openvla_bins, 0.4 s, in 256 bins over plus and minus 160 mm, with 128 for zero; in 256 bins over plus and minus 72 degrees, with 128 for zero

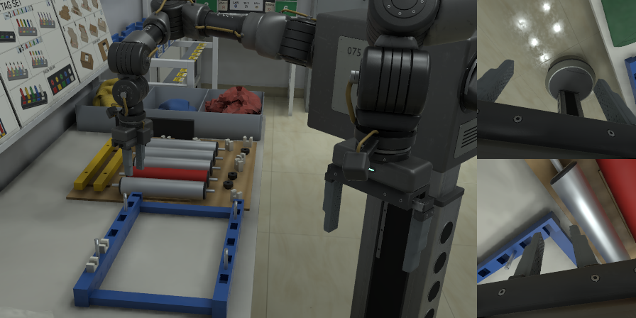R -270 23 1400, -3 92 39, 47 -33 82, 36. L 166 103 686, -3 92 39, -68 -31 66, 110. Base. Camera 691, 3 -92 -39

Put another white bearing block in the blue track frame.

132 108 179 129 102 117 84 128 128 128 128 128 128 255 128 128 128
